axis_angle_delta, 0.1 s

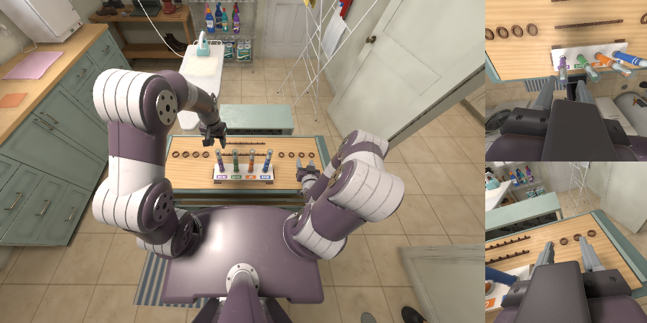R 403 -309 162, 92 -13 -38, -14 -99 -1, 52. L 425 107 292, 3 -5 -100, -27 -96 4, 43. Base. Head 0 60. Camera 8 -1 864, 50 0 -87, 0 -100 0

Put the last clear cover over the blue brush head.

right position: 0.0 0.0 0.0; rotation: -0.54 0.00 -0.84 0.1
left position: 0.1 5.2 0.0; rotation: 0.16 0.16 0.97 6.4
base: 0.0 0.0 0.0
